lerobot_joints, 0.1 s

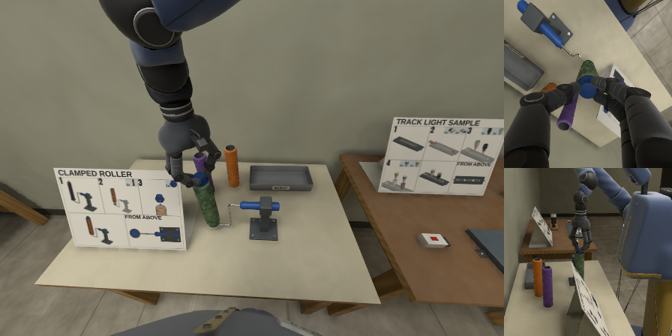R joints 135 0 -99 121 -58 33 78, 433 207 1049, 0 0 -100, -75 66 0, 18, tips 0 -24 176, 15 15 175, -15 20 177. Torso joints 566. Camera 137 10 1386, 71 11 -69, 16 -99 0
{"j1.pos": 134.8, "j2.pos": 0.4, "j3.pos": -98.9, "j4.pos": 120.8, "j5.pos": -57.7, "j6.pos": 33.3, "j7.pos": 78.2, "grip.pos": 12, "thumb_x.pos": 0.0, "thumb_y.pos": -23.6, "thumb_z.pos": 175.9, "index_x.pos": 15.2, "index_y.pos": 14.5, "index_z.pos": 174.9, "middle_x.pos": -15.2, "middle_y.pos": 20.0, "middle_z.pos": 176.6, "t1.pos": 566.4}

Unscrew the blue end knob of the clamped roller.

{"j1.pos": 136.7, "j2.pos": 0.2, "j3.pos": -100.5, "j4.pos": 120.8, "j5.pos": -54.5, "j6.pos": 33.9, "j7.pos": 54.5, "grip.pos": 2, "thumb_x.pos": 0.0, "thumb_y.pos": 4.0, "thumb_z.pos": 163.9, "index_x.pos": 15.2, "index_y.pos": 3.4, "index_z.pos": 170.7, "middle_x.pos": -15.2, "middle_y.pos": 2.3, "middle_z.pos": 169.7, "t1.pos": 567.4}
